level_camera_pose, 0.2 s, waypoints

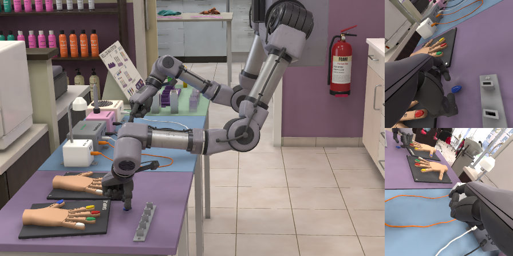R -196 619 2050, -1 99 -12, -78 -8 -62, 0, tips 27 83 88, 26 110 121, 5 40 64, -11 38 59, -27 36 55. L -218 721 1552, -1 100 1, 44 1 -90, 16, tips 16 -25 108, 23 -68 109, 5 -43 74, -11 -40 66, -27 -38 59. Base. Camera 739, -1 30 95, 100 2 0
R451655762499599488422492438000t500500500i500500500m500500500r500500500l500500500 L445680638499600501544501410016t500500500i500500500m500500500r500500500l500500500 B500500500

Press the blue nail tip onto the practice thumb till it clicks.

Rm500500501 L446683638501600502545501410010t500497500i500504500
